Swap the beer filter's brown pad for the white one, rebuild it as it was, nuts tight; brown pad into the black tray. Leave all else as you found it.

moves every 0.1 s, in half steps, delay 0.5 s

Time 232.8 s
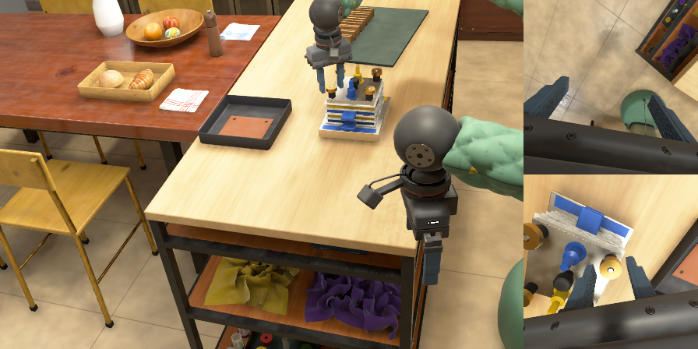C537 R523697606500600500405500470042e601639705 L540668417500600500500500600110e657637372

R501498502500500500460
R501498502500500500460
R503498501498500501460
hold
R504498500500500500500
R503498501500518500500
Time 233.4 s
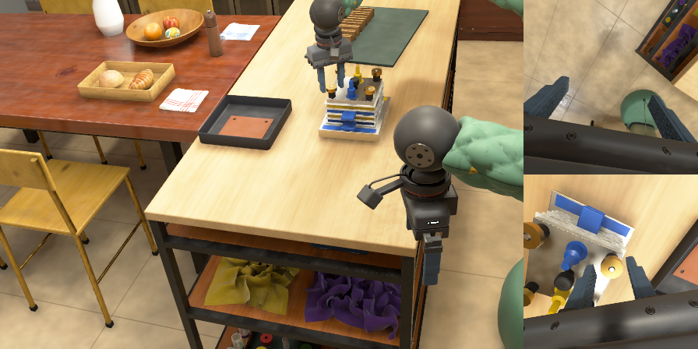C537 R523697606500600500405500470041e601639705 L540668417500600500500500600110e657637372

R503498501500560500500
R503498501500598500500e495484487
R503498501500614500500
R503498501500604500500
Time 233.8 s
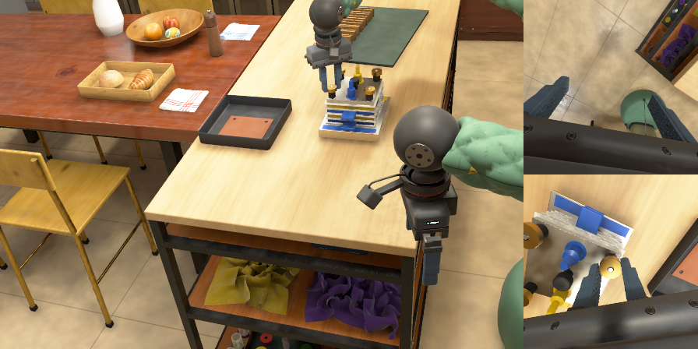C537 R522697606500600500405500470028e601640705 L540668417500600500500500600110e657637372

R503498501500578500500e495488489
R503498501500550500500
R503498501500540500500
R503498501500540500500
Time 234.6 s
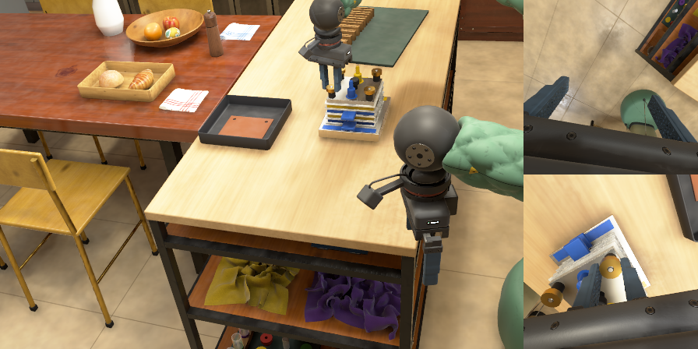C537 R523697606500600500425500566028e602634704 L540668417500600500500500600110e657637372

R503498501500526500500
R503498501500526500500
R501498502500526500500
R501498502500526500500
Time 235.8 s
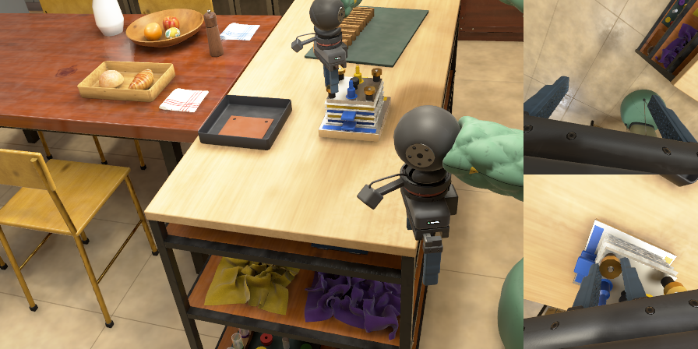C537 R523697606500600500475500597028e603630703 L540668417500600500500500600110e657637372

R503498501500498500500
hold
hold
hold
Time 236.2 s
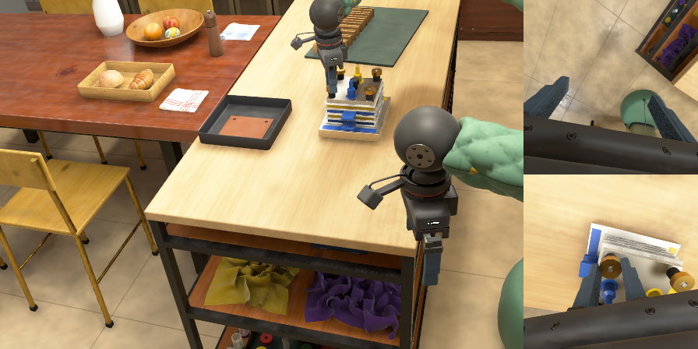C537 R523697605501600500492500600028e603629703 L540668417500600500500500600110e657637372

hold
R502498504500500500514
hold
hold
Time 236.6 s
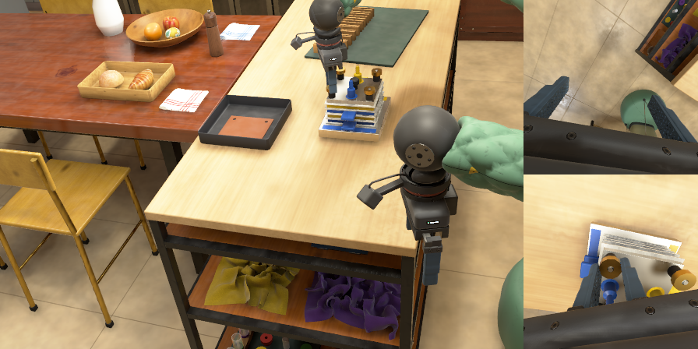C537 R523697605501600500491500600028e603630703 L540668417500600500500500600110e657637372

R503498501
hold
R503492501
R503486501
R503476501500494500500
R505468502500484500500
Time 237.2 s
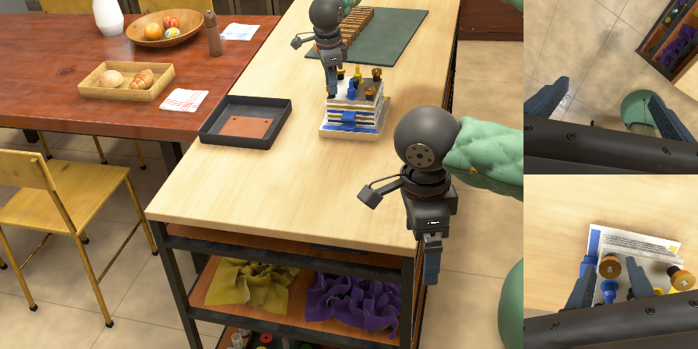C537 R523697606501600500491500600042e603630703 L540668417500600500500500600110e657637372

R516464497498456501500
R531466491498426501500e500502500
R545470487500406500500e501502502
R554476484500398500500e498512505
R558484482500394500500e497520508
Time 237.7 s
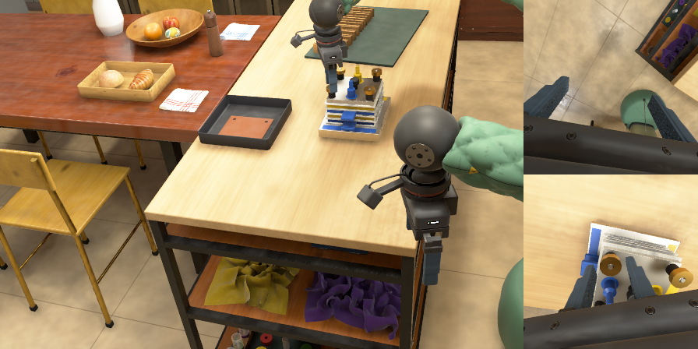C537 R523694605501600500488500599042e604629703 L540668417500600500500500600110e657637372

R559492481500390500500e494524507
R558504482500390500500e494526507
R556512483500392500500e492528506
R545526487499396498500e489532505
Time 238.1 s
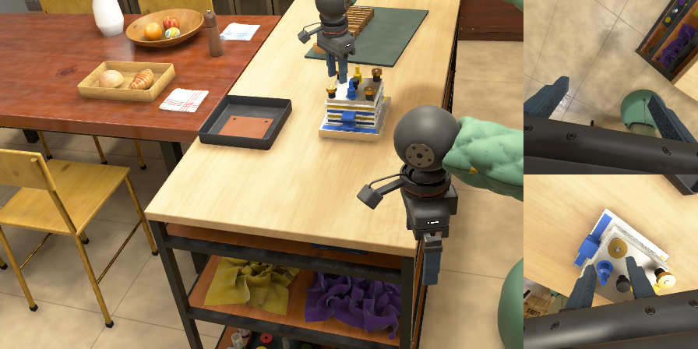C537 R530688603500600500438500578042e606629705 L540668417500600500500500600110e657637372

R529536492499406498500e486534502
R518538497500432500500e485534500
R508530499500468500500
R503518501
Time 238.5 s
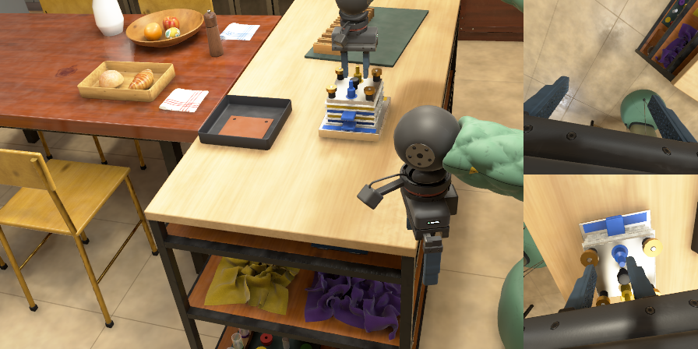C537 R542688599499600501400499509042e606634708 L540668417500600500500500600110e657637372

R503512501
hold
hold
hold
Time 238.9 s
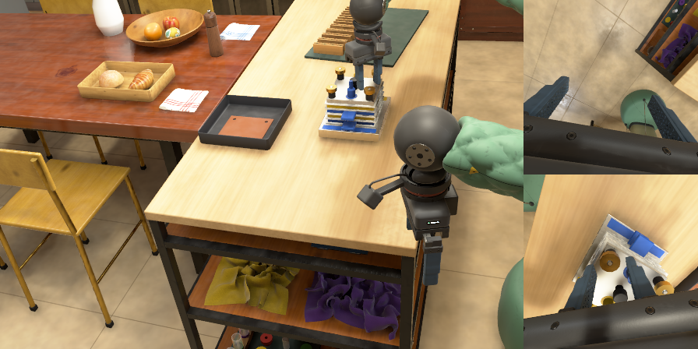C537 R547695597499600501411500454042e605639709 L540668417500600500500500600110e656637372

R501498502500500500460
R501498502500500500460
R501498502498500501460
R502496504498500501490
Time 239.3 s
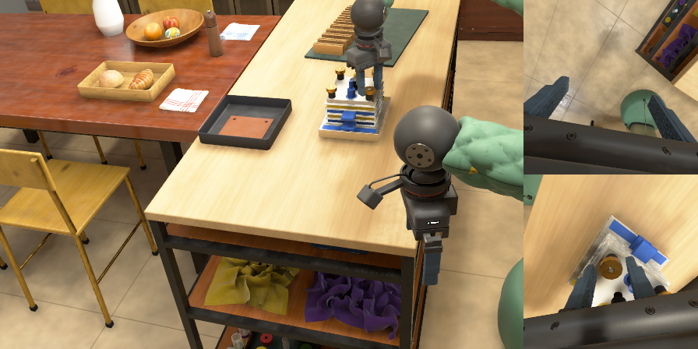C537 R547697597500600500412500453042e605640709 L540668417500600500500500600110e657637372

R502496504500518500490
R502496504500560500490e496490491
R503496501500596500500
R503496501500612500500e498480490
R503498501500496500500
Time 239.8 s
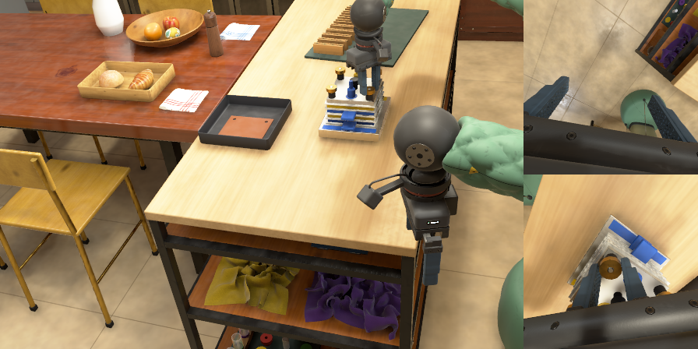C537 R547697597500600500412500453029e605640710 L540668417500600500500500600110e657637372

hold
hold
hold
hold
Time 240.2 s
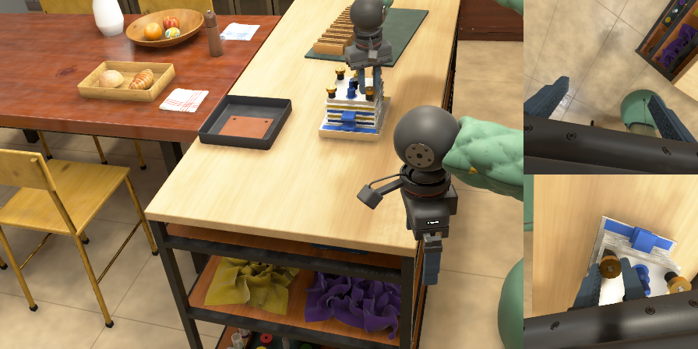C537 R547697597500600500400500498027e606637709 L540668417500600500500500600110e657637372

R501498502500496500513
hold
hold
hold
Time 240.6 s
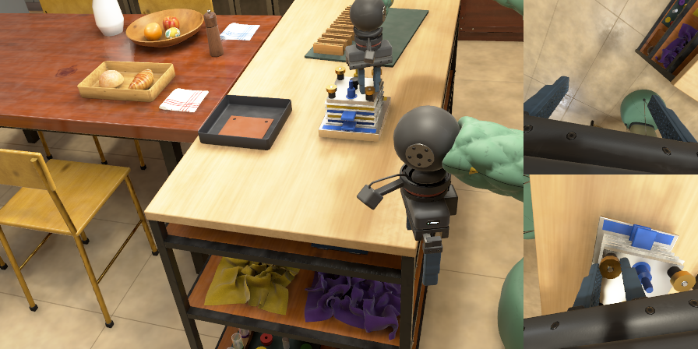C537 R547697597500600500401500489027e605639709 L540668417500600500500500600110e657637372

hold
R503496503500476500500
R503496501500446500500e491510495
R503498501500448500500
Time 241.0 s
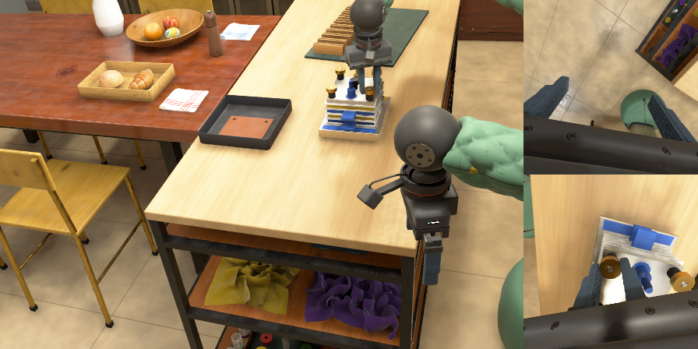C537 R547697597500600500401500488040e605639709 L540668417500600500500500600110e657637372

R503498501500474500500
hold
hold
R503498501498500501460
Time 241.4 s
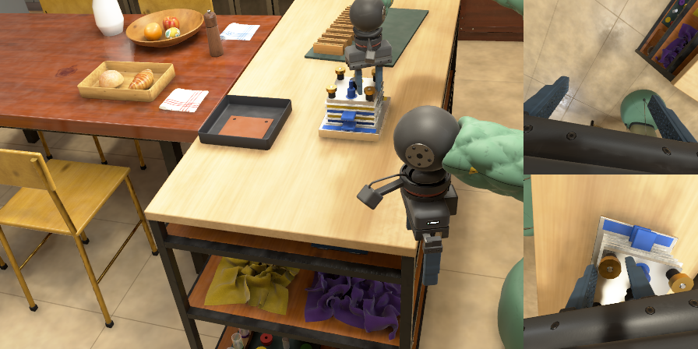C537 R547697597500600501403500475040e605640709 L540668417500600500500500600110e657637372

hold
hold
hold
R503496503500510500500
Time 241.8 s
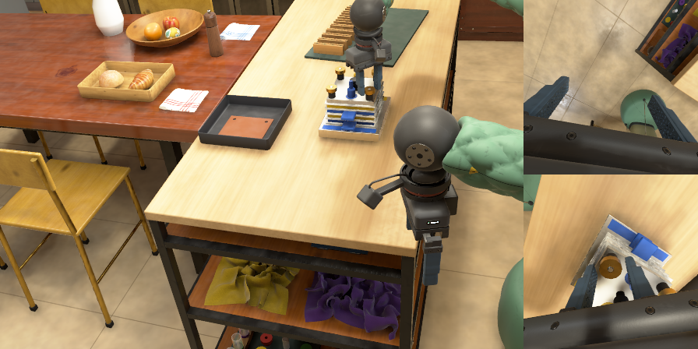C537 R547697597500600501409500458040e605640709 L540668417500600500500500600110e657637372

R503496503500536500500
R503498501500500500500
hold
hold
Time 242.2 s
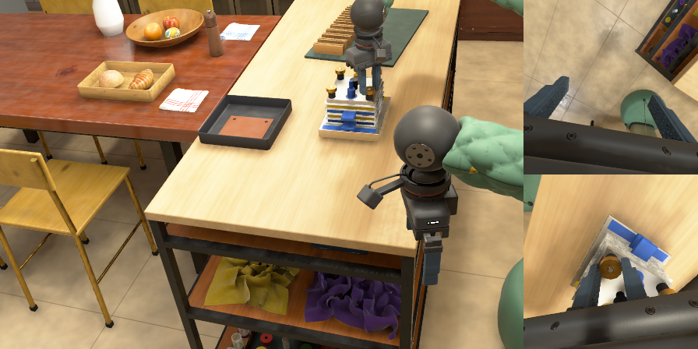C537 R547697597500600500409500458029e605640709 L540668417500600500500500600110e657637372

hold
hold
R503498501500498500514
hold
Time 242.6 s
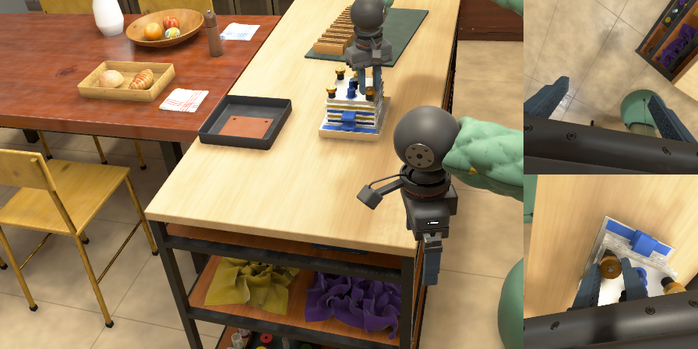C537 R547697597500600500406500466029e605641710 L540668417500600500500500600110e657637372

hold
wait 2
R502494504
R502488504
R502476504
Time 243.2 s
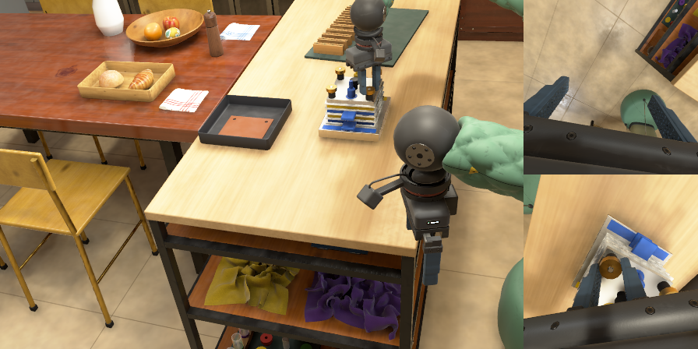C537 R547697597500600500408500461028e605641710 L540668417500600500500500600110e657637372

R502462504500502500500e499484492
R493448520500506500500e508478499
R481438547500508500500
R469442574498510501500
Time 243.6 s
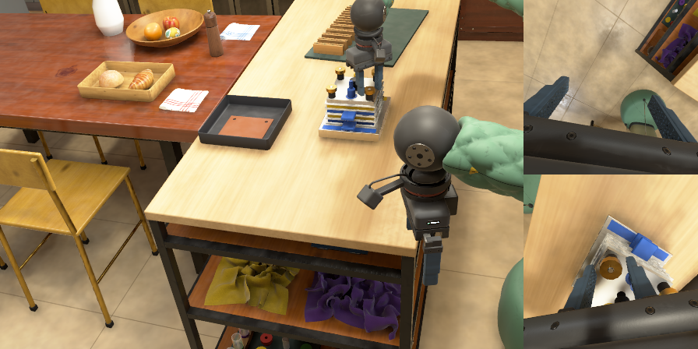C537 R547697597500600500408500460042e605641710 L540668417500600500500500600110e657637372

R459460592500512500500
R454484602500512500500e528514529
R454508602500512500500e525520528
R461536586500512500500
